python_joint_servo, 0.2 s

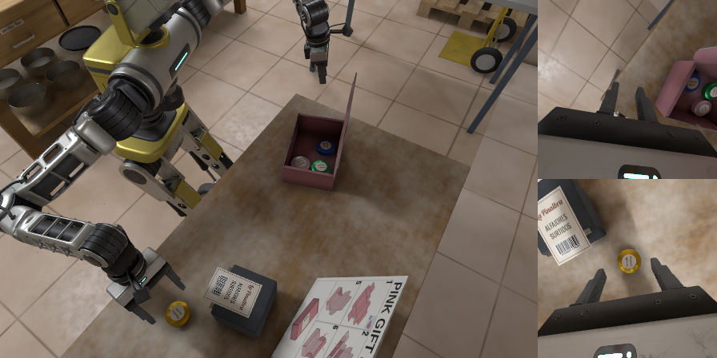R joints 117 126 -105 122 -106 83 -162, 263 -535 93, 35 -13 -93, -36 -93 0, 78. L joints 119 53 -118 110 -85 73 -118, 459 236 130, 21 0 -98, 13 -99 3, 30. Torso joints 382. Base. Camera 552 -661 846, -17 54 -82, 96 27 -2
right.servo_j([2.044, 2.198, -1.834, 2.133, -1.852, 1.453, -2.829])
right.gripper.move(0.078)
left.servo_j([2.071, 0.917, -2.065, 1.919, -1.488, 1.268, -2.059])
left.gripper.move(0.030)
torso.move(0.382)
base.move(0.000, 0.000, 0.000)

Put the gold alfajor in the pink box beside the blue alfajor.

right.servo_j([2.034, 2.201, -1.859, 2.126, -1.871, 1.420, -2.825])
